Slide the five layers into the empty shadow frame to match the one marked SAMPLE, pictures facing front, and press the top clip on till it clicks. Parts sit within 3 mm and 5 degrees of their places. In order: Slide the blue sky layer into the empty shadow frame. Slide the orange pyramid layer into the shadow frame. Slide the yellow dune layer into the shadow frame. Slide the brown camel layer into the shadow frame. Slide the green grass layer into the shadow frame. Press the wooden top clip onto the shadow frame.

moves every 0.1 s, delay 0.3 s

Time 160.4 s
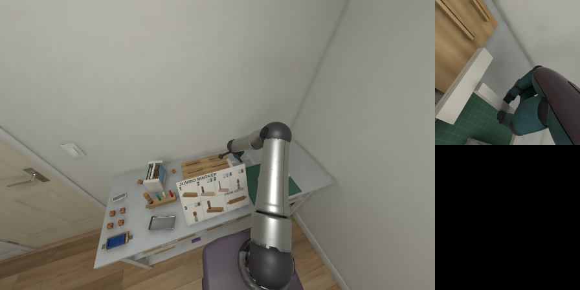C545 R543700414548586484485526595002t515536624i516561625m506544565r490541557l479538555e549582343

R564495479
R563497475503499501500
R561497472
R560499469503499501500
R556499469e537496475
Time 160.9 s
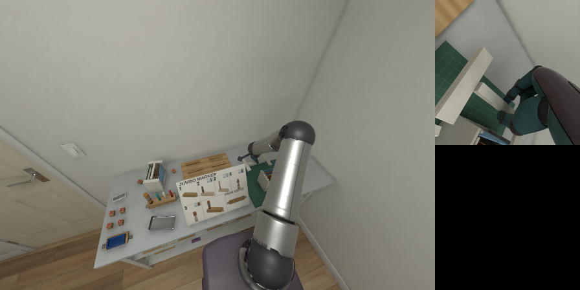C545 R570697409548587488483522596002t515536624i516561625m506544565r490541557l479538555e562575336

R551500471502499501500e540500474
R539502478e535504478
R527505484e526506485
R514505491501500500500e515506492
hold
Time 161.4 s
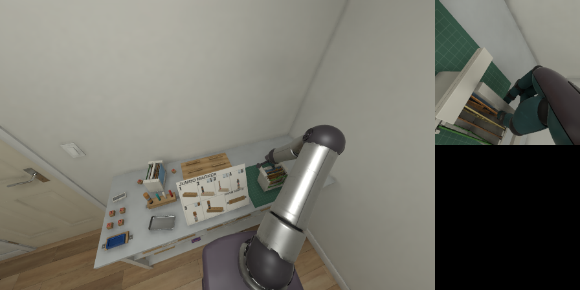C545 R592697398547588492482519597002t515536624i516561625m506544565r490541557l479538555e575572326

hold
hold
hold
hold
hold
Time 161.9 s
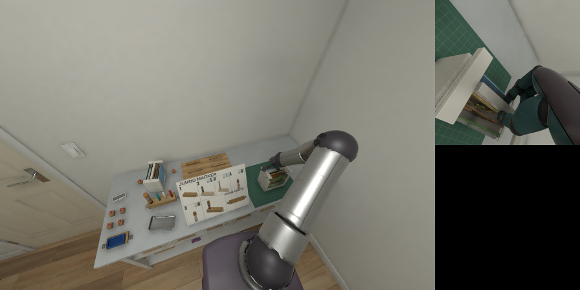C545 R599699395546588493481517597002t515536624i516561625m506544565r490541557l479538555e582574322

hold
R499499498
hold
hold
R499499499
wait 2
R499506499
R499512500500500501500
R499517500
R499516500
R499511499
hold
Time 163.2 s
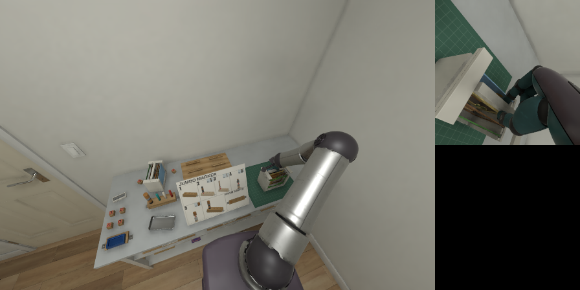C545 R599701395546588493481517597002t515536624i516561625m506544565r490541557l479538555e583575323

hold
hold
R499502498
R500504498500500501500
R500506498
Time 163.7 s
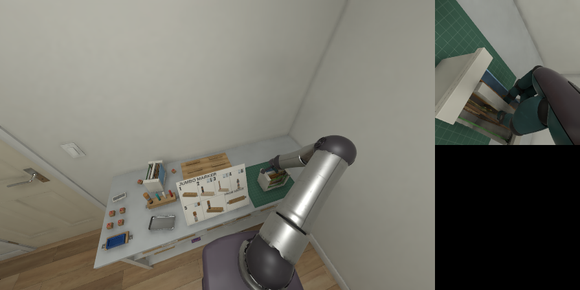C545 R599705395546589493481517597002t515536624i516561625m506544565r490541557l479538555e585579323

R500507499
hold
hold
hold
Rt501504499i501496499m500500509r500499509l499501504
